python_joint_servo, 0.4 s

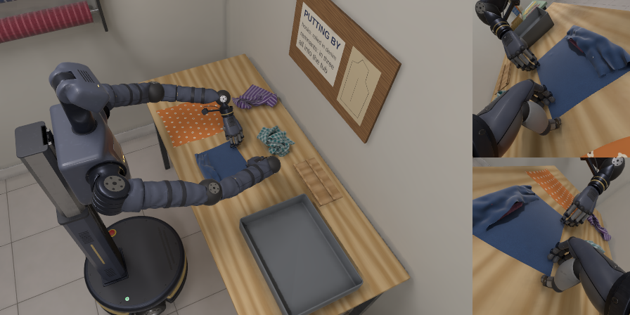R joints 66 8 -71 27 104 -71 -87, 639 -71 15, 0 0 -100, -8 100 0, 36, tips 15 21 125, 21 73 125, 4 72 125, -13 73 122, -28 75 109. L joints 57 26 -60 53 94 -68 -73, 614 152 15, -1 0 -100, -9 100 0, 35, tips 15 -22 124, 21 -72 125, 4 -72 125, -12 -73 122, -28 -74 109. Torso joints 701. Base. Camera 181 -938 1414, 24 56 -79, 92 -38 1
right.servo_j([1.152, 0.139, -1.235, 0.479, 1.808, -1.231, -1.525])
right.gripper.move(0.036)
right.move_thumb(0.015, 0.021, 0.125)
right.move_index(0.021, 0.073, 0.125)
right.move_middle(0.004, 0.072, 0.125)
right.move_ring(-0.013, 0.073, 0.122)
right.move_little(-0.028, 0.075, 0.109)
left.servo_j([0.986, 0.450, -1.050, 0.923, 1.639, -1.192, -1.273])
left.gripper.move(0.035)
left.move_thumb(0.015, -0.022, 0.124)
left.move_index(0.021, -0.072, 0.125)
left.move_middle(0.004, -0.072, 0.125)
left.move_ring(-0.012, -0.073, 0.122)
left.move_little(-0.028, -0.074, 0.109)
torso.move(0.701)
base.move(0.000, 0.000, 0.000)

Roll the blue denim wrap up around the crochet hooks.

right.servo_j([1.152, 0.125, -1.233, 0.448, 1.809, -1.232, -1.543])
right.move_middle(0.004, 0.073, 0.125)
right.move_little(-0.028, 0.074, 0.109)
left.servo_j([0.998, 0.447, -1.083, 0.902, 1.667, -1.178, -1.288])
left.gripper.move(0.036)
left.move_middle(0.005, -0.072, 0.126)
